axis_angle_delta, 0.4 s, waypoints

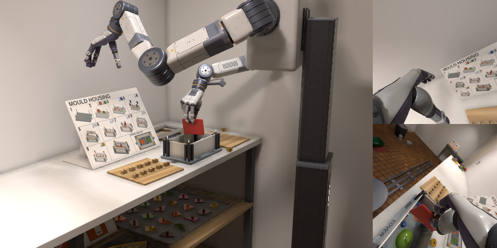R 434 -215 155, 7 3 -100, 16 99 4, 0, tips 14 39 123, 23 54 125, 3 53 125, -10 43 56, -22 42 51. L 671 101 427, 0 0 -100, -100 5 0, 96, tips 15 12 123, 21 -106 124, 4 -106 125, -13 -107 122, -28 -104 102. Base. Camera -284 1721 666, 35 -90 -25, -93 -36 0

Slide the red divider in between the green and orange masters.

right position: -0.5 -0.1 -0.2; rotation: -0.06 -1.00 0.05 10.7; thumb: 0.2 2.0 -0.8; index: -0.1 -0.9 -0.4; middle: 0.2 -1.1 -0.6; ring: 0.0 0.0 0.0; little: 0.1 0.0 0.0
left position: -0.1 0.0 0.0
base: 0.0 0.0 0.0
